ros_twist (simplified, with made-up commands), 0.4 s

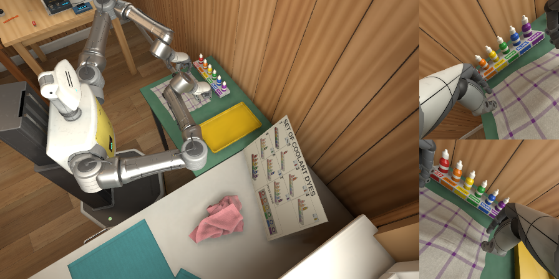R 590 168 35, 0 0 -100, 95 30 0, 12, tips 15 30 134, 17 69 135, 6 47 79, -11 44 70. L 532 360 35, 1 0 -100, -95 -30 -1, 9, tips 16 -33 134, 17 -70 136, 7 -47 78, -11 -44 69. Base. Camera 443 -666 1154, 10 46 -88, 98 -22 0

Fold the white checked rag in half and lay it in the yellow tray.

right_twist: {linear: {x: -0.129, y: -0.046, z: 0.014}, angular: {x: 0.00, y: 0.00, z: 0.00}}
right_gripper: {position: 0.023}
right_thumb: {thumb_x: -0.001, thumb_y: -0.011, thumb_z: 0.000}
right_index: {index_x: -0.001, index_y: 0.014, index_z: 0.000}
right_middle: {middle_x: 0.001, middle_y: 0.000, middle_z: 0.003}
right_ring: {ring_x: 0.000, ring_y: 0.000, ring_z: 0.000}
left_twist: {linear: {x: -0.145, y: -0.050, z: 0.013}, angular: {x: 0.00, y: 0.00, z: 0.00}}
left_gripper: {position: 0.022}
left_thumb: {thumb_x: 0.000, thumb_y: 0.014, thumb_z: -0.001}
left_index: {index_x: 0.000, index_y: -0.012, index_z: 0.000}
left_middle: {middle_x: 0.000, middle_y: 0.000, middle_z: 0.000}
left_ring: {ring_x: 0.000, ring_y: 0.003, ring_z: 0.003}
cmd_vel: {linear: {x: 0.000, y: 0.000}, angular: {z: 0.000}}
